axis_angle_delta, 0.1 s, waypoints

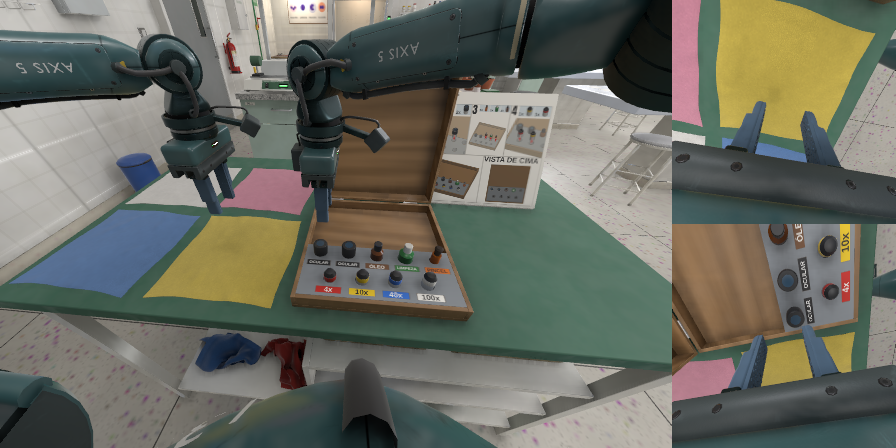R 447 63 939, 0 0 -100, -100 -1 0, 41. L 445 259 944, -1 1 -100, -100 1 1, 41. Base. Head 6 40. Camera 114 9 1182, 76 7 -64, 10 -100 0

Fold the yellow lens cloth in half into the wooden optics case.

right position: -0.1 0.0 0.0; rotation: -0.08 -0.03 1.00 0.8
left position: 0.0 -0.1 0.0
base: 0.2 1.6 0.0
head: 0.7 -0.1
